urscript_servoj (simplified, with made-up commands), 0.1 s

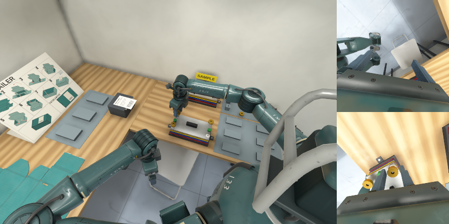R joints 90 5 -94 53 -88 87 -163, 575 -28 942, 0 0 -100, 52 -85 0, 38. L joints 118 62 -112 135 -79 83 -26, 320 221 998, 0 0 -100, 100 -10 0, 110. Torso joints 394. Base. Camera 67 263 1654, 58 -26 -77, -39 -92 2
right: servoj([1.5701, 0.0906, -1.6442, 0.9332, -1.5301, 1.5123, -2.8466])
right: rq_move(168)
left: servoj([2.0542, 1.0807, -1.9541, 2.3510, -1.3806, 1.4488, -0.4528])
left: rq_move(0)
set_torso([0.394])
set_base([0.000, 0.000, 0.0000])

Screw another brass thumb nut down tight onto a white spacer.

right: servoj([1.5714, 0.0919, -1.6443, 0.9344, -1.5295, 1.5133, -2.8267])
set_base([0.000, 0.000, 0.0001])
